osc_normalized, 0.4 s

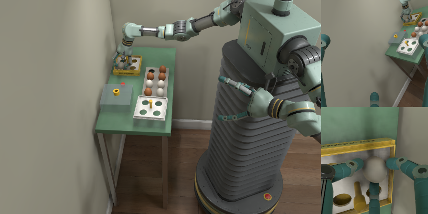R 552 -595 51, 28 -9 -96, 53 -82 23, 42, tips 0 -29 147, 26 15 147, -25 14 147. L 366 248 483, 51 -83 -21, -86 -48 -17, 142, tips 0 82 147, 71 -41 147, -71 -41 147. Base. Camera 836 913 1217, -23 -67 -71, -94 34 -1

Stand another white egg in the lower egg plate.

[-0.143, 0.147, 0.321, 0.033, -0.020, -0.110, 0.40, 0.000, 0.000, 0.000, 0.000, 0.000, 0.000, 0.000, 0.000, 0.000, 0.000, 0.000, 0.000, 0.000, 0.000, 0.000, -1.00, 0.000, 0.000, 0.000, 0.000, 0.000, 0.000, 0.000, 0.000, 0.000, 0.000, 0.000, 0.000]
